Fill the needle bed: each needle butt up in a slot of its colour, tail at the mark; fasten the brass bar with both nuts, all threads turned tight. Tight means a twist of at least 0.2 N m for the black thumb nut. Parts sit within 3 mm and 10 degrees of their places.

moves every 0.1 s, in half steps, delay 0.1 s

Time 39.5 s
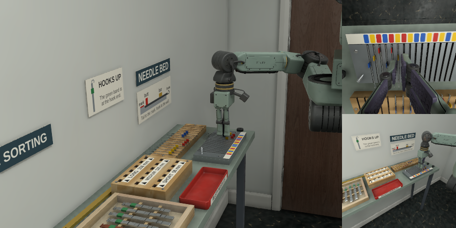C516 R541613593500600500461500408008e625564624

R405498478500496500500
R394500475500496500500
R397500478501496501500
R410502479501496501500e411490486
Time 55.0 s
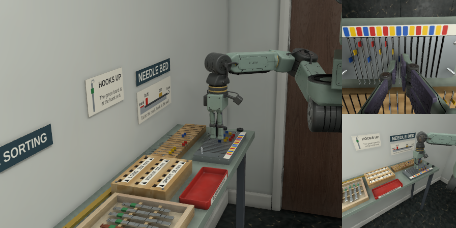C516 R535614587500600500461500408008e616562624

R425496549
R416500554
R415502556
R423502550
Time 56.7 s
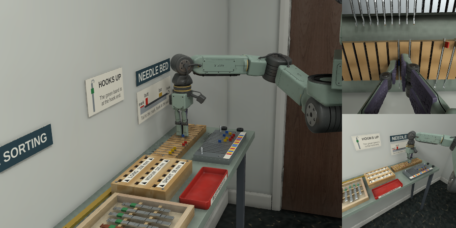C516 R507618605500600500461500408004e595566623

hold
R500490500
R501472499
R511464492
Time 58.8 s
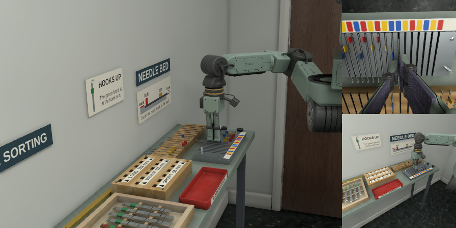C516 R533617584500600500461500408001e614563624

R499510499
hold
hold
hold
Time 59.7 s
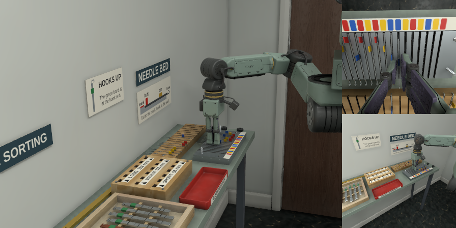C516 R532619584500600500461500408008e612564625

R483500491
R494500486
R509500486
R517500492
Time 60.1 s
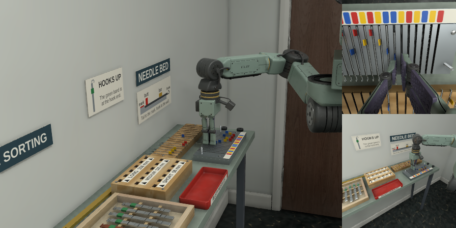C516 R530619582500600500461500408008e610563624

R516498496
R510500496
hold
hold
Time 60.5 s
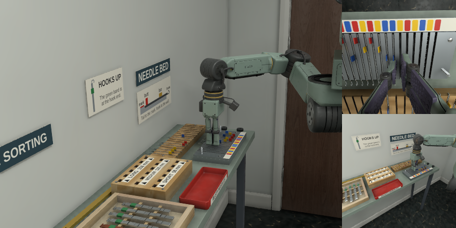C516 R533619581500600500461500408008e612563624

hold
R497478500
R490460496
R462466484
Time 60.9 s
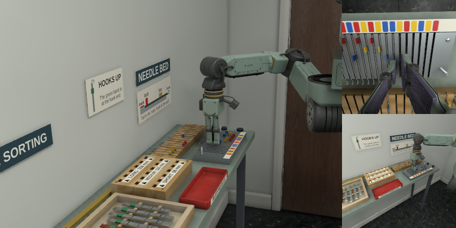C516 R532615581500600500461500408008e611561624

R431486472500498500500
R404496462500496500500
R396500457500496500500
R399500457500496500500
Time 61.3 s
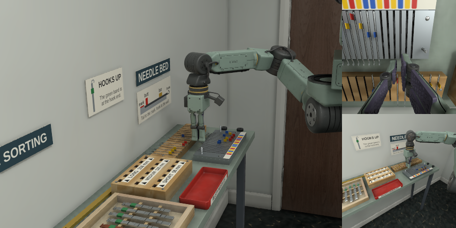C516 R514613574500600500463500407008e591559621

R407502462
R435508474500498503500
R469516488500498503500
R490522498
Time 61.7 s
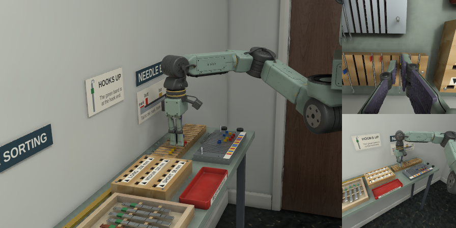C516 R500614568500600500465500406008e577560616

R497524500
R500516500
hold
hold
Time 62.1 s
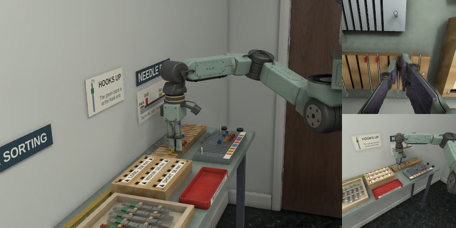C516 R500618568500600500465500406008e577561616

R500500500
R500500500500500500492
hold
hold
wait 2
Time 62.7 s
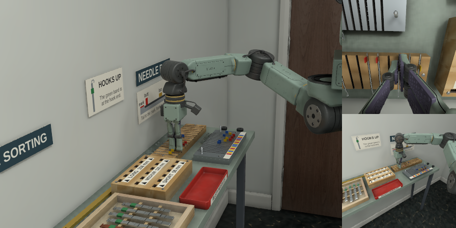C516 R500618568500600500465500406001e577561616

hold
R500498500
R503480500
R510462502
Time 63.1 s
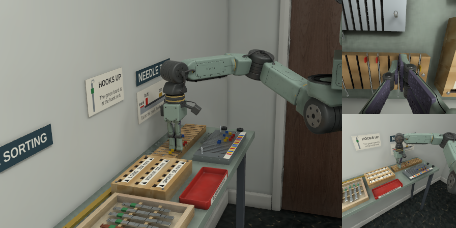C516 R500617568500600500465500406001e577561616

R537466509
R566482516e563484519
R592496522
R604498524
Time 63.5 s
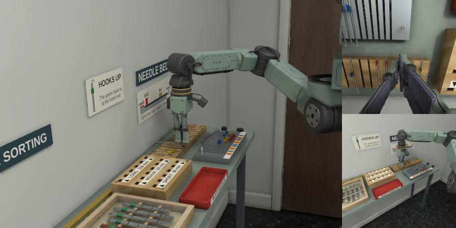C516 R510611571499600500465500406001e589558620

R611500525
R609502525
R597506522
R579512518
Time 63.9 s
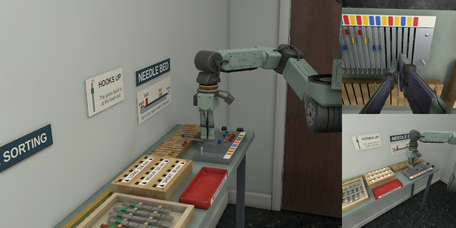C516 R532612576499600500465500406001e612560624

R545518509
R518522504
R503514500
R500506500
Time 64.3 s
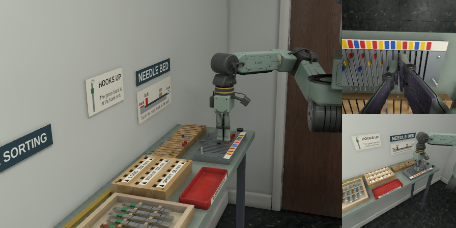C516 R541615577500600500465500406001e618563624

hold
R500500500
hold
R500506500
R500512500
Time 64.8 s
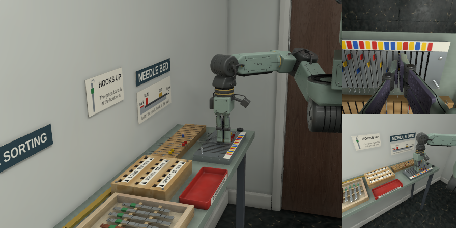C516 R541616577500600500465500406001e618563624

R500516500
R500514500
hold
hold
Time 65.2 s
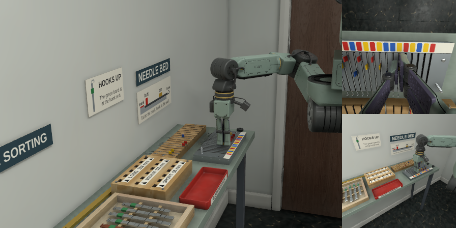C516 R541619577500600500465500406001e618564625

R500500500
hold
R500500500500500500510
R500500500500500500503
R500498500
R497480500
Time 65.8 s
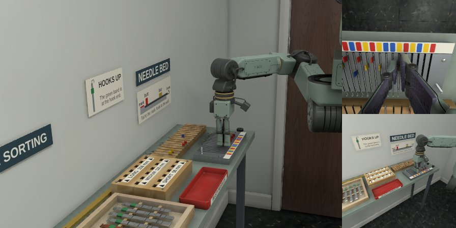C516 R541619577500600500465500406008e618564625

R490464501
R465470504
R433484509
R408496512e418486494
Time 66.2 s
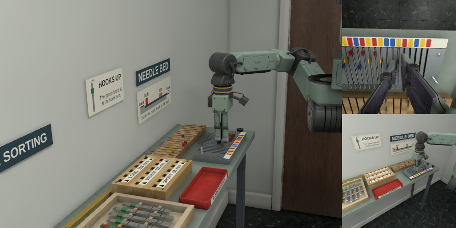C516 R536613578500600500465500406008e611561624

R398500513
R398500513
R412502510
R441510508
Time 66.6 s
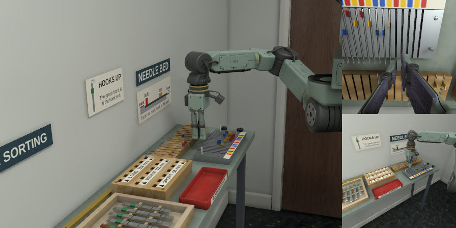C516 R516613581501600499465500406008e594560622

R470518504
R491524503
R497522500
R500514500
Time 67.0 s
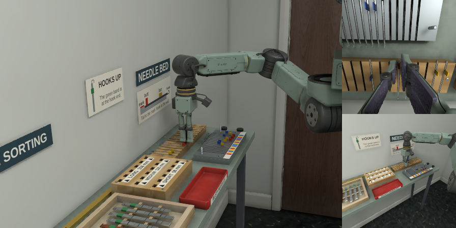C516 R510617582500600500465500406008e590562621

hold
hold
hold
R500500500500500500492
hold
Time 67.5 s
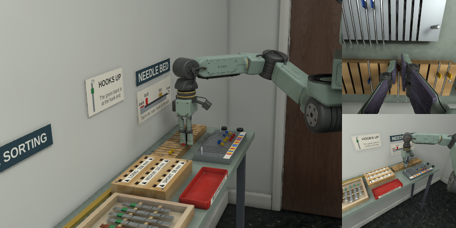C516 R510618581500600500465500406008e591563622

hold
hold
R501490499
R503472500
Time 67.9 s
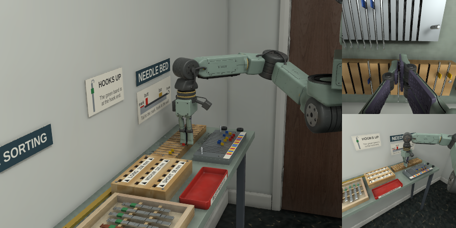C516 R510618581500600500465500406001e591562622

R516464496
R538474490
R567488485
R586496480
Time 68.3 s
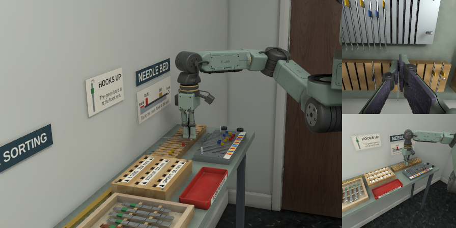C516 R515612580500600500465500406001e597560622

R599500476
R601500474e581496505
R591504478
R572510482
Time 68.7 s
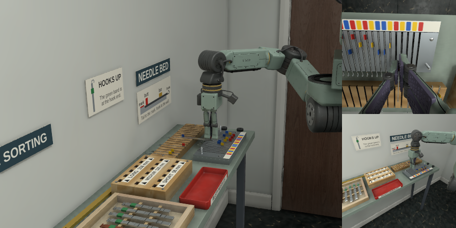C516 R535612575499600500465500406001e614559623

R545516489
R520520495
R506516497
R500508500
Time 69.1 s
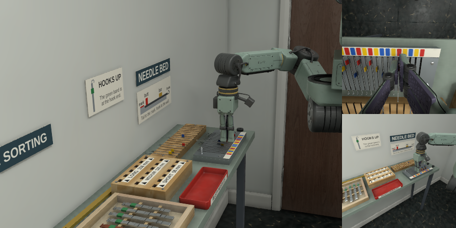C516 R543614573500600500465500406001e618561624

R500502500
hold
hold
R500506500
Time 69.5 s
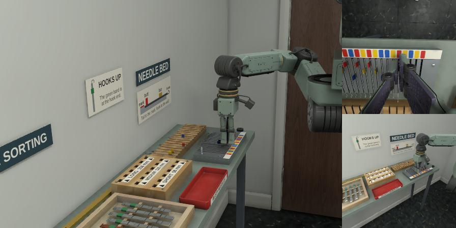C516 R544616573500600500465500406001e618562624

R500512500
R500516500
R500514500
R500508500
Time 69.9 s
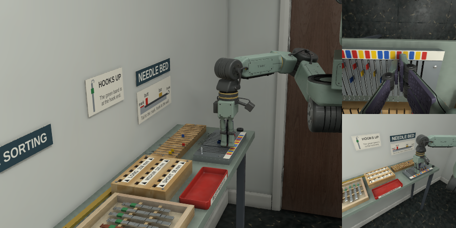C516 R544618573500600500465500406001e618563624

hold
hold
R500500500500500500510
R500500500500500500503
R500496500
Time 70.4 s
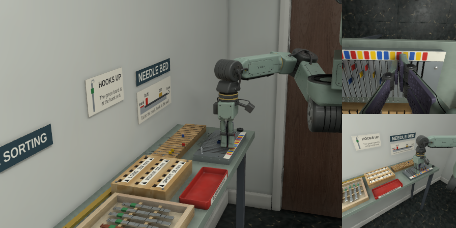C516 R543619573500600500465500406005e618563624

R500476500
R494458500
R473460495
R446476491
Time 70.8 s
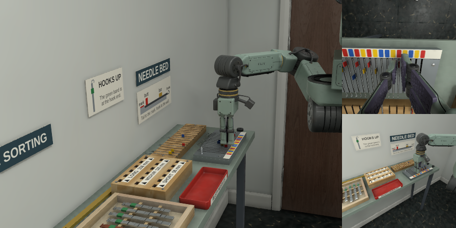C516 R542613573500600500465500406008e616560624

R418490485500502500500
R398498482
R391500481500504500500e394480478
R388500481
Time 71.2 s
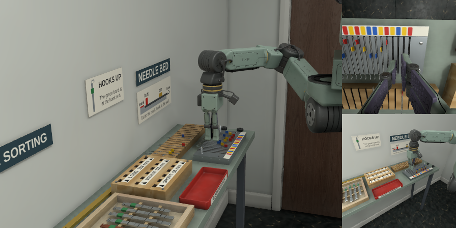C516 R525611570500600499464500407008e595557621

R391500481501502501500
R391502481500502503500
R408502484500504503500
R429504488
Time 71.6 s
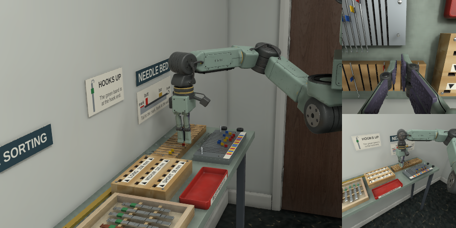C516 R502611566501600499462500408008e576556614

R463516494
R486530497
R499534501
R500526500
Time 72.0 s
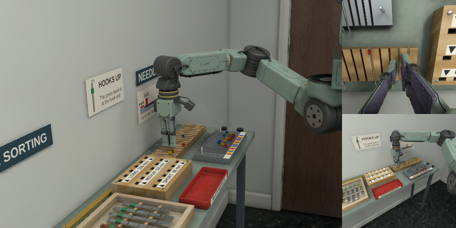C516 R495615565500600500461500408008e572559613

R500516500
R500506500
hold
hold
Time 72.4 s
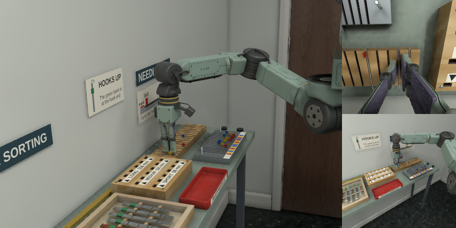C516 R495618565500600500461500408008e572559613

R500500500500500500492
hold
hold
hold
R503488500
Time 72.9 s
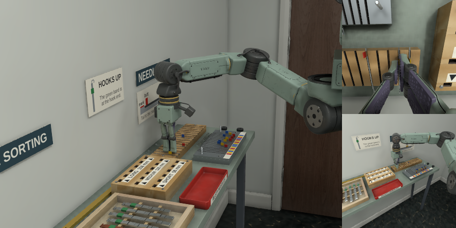C516 R495618565500600500461500408002e572559613

R504468501
R521462504
R552474510
R580490516
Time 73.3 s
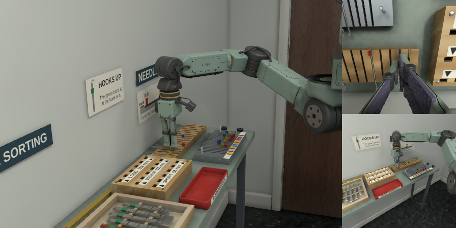C516 R498612565500600500461500408001e576557615

R600498522
R612500522
R614502522
R604504521
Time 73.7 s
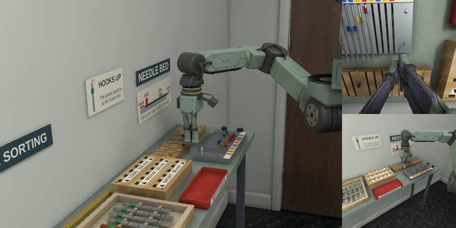C516 R519611569499600500461499408001e597557621

R589508519e588506512
R561514513
R531520506
R508518500
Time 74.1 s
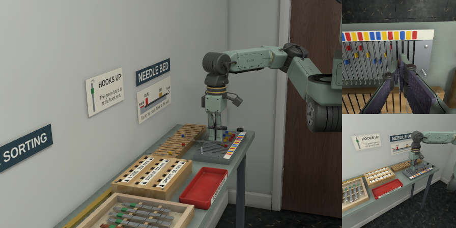C516 R535614573499600500461499408001e611559623

hold
hold
hold
R497508500
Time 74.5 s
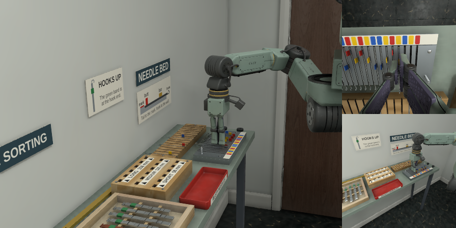C516 R536615573500600500461500408001e610559623

R497514500
R500516500
R500514500
R500510500
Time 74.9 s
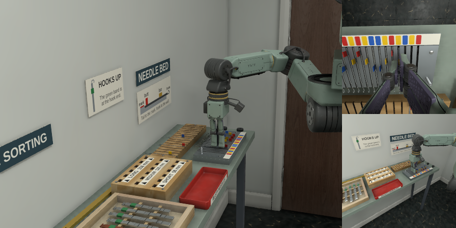C516 R535618573500600500461500408001e610561624

hold
hold
R500500500500500500510
R500500500500500500503
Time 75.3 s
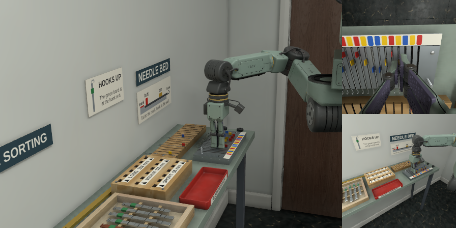C516 R535619573500600500461500408001e610561624

R500498500
R499480501
R494464506
R474468522
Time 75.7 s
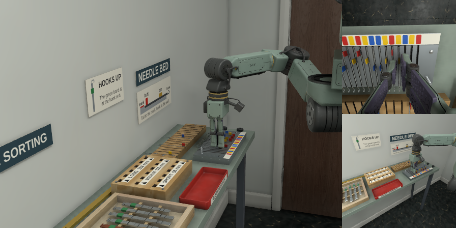C516 R535615573500600500461500408008e610559623

R454484542
R434496559
R424498569
R422500571
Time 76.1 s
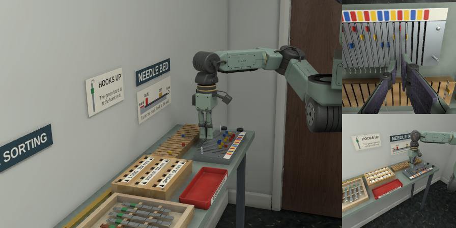C516 R523613584500600499461499408008e604560623

R422500571
R426502567
R436502557
R459510538
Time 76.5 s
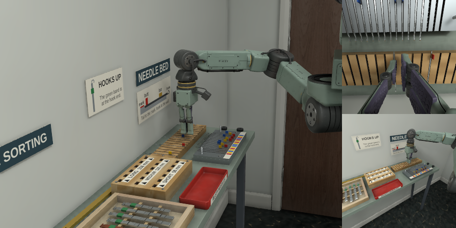C516 R508613598501600499461499408008e594563622

R480518517
R494522506
R499522501
R500514500
